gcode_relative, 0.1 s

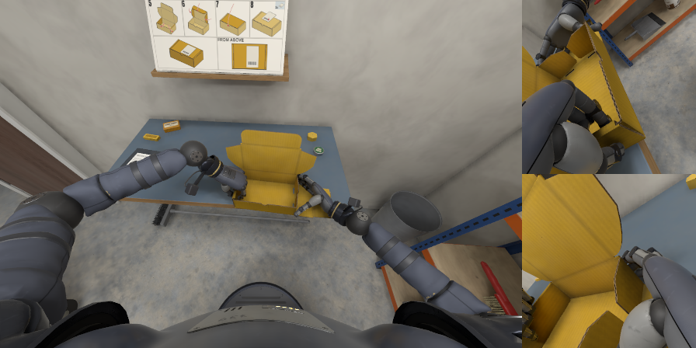R 459 -115 890, 8 97 -21, 100 -7 3, 96, tips 15 -32 111, 21 126 111, 4 125 113, -12 126 109, -28 120 89. L 451 85 884, 2 0 -100, 9 100 0, 0, tips 16 -34 123, 18 -53 123, 7 -46 60, -11 -43 56, -22 -41 51. Base. Head 0 52. Camera 120 -1 1433, 62 0 -78, 0 -100 0

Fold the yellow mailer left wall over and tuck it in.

T1 M100 (ring) 0.0 -1.3 0.6
T1 M100 (little) -0.4 0.9 -1.9
T2 G91 G1 X0.0 Y0.3 Z0.2 A0.0 B0.0 C0.0 S0.3
